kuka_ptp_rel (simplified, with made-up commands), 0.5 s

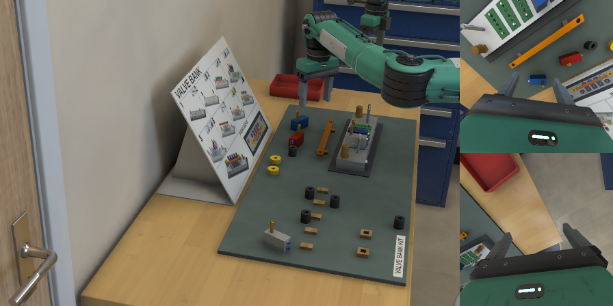R joints 92 15 -85 68 -90 96 -127, 703 -51 151, 0 0 -100, 0 -100 0, 110. L joints 88 42 -85 77 88 -93 11, 700 308 111, 0 -1 -100, 40 92 -1, 73. Torso joints 570. Base. Camera -92 1880 837, 50 -74 -46, -82 -57 2

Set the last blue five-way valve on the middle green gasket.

R: PTP_REL {A1 0.08, A2 0.06, A3 0.05, A4 0.20, A5 0.03, A6 0.07, A7 0.14}
L: PTP_REL {A1 -1.04, A2 -5.60, A3 -0.97, A4 -9.77, A5 -0.90, A6 2.02, A7 5.92}
